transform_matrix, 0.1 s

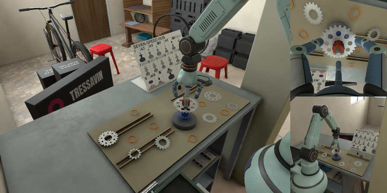R 432 4 975, 1 1 -100, 35 94 1, 90, tips 0 -51 147, 47 27 147, -46 26 147. Base. Camera -4 570 1490, 65 -50 -58, -63 -77 -4
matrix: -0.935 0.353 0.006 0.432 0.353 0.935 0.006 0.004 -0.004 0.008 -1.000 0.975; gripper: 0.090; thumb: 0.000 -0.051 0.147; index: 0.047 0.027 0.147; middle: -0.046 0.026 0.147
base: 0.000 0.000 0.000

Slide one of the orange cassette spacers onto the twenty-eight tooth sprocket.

matrix: -0.938 0.345 0.006 0.425 0.345 0.938 0.006 0.008 -0.004 0.008 -1.000 1.008; gripper: 0.074; thumb: 0.000 -0.047 0.147; index: 0.037 0.021 0.145; middle: -0.036 0.020 0.143
